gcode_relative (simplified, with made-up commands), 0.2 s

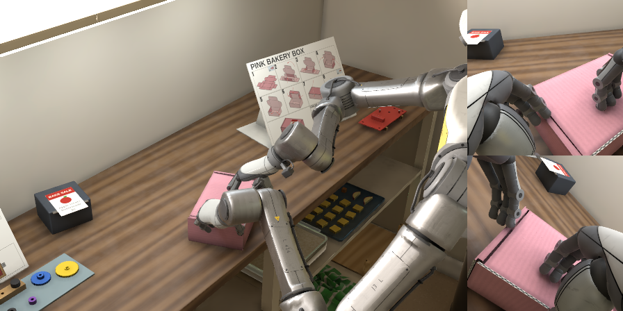R 570 13 90, 0 0 -100, 99 11 0, 62, tips 12 11 134, 24 90 135, 6 88 135, -11 91 131. L 595 125 90, -11 -50 -86, -99 17 3, 64, tips 12 -11 133, 25 -91 135, 6 -91 136, -11 -91 131. Base. Camera 134 1307 1063, 30 -80 -52, -93 -36 2

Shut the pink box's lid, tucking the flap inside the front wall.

T1 G91 G1 X0.0 Y0.0 Z0.0 A0.0 B0.0 C0.0 S63.2
T1 M100 (index) 1.3 0.1 -0.6
T1 M100 (middle) 0.7 2.7 0.9
T2 G91 G1 X0.0 Y0.0 Z0.0 A0.0 B0.0 C0.0 S66.4
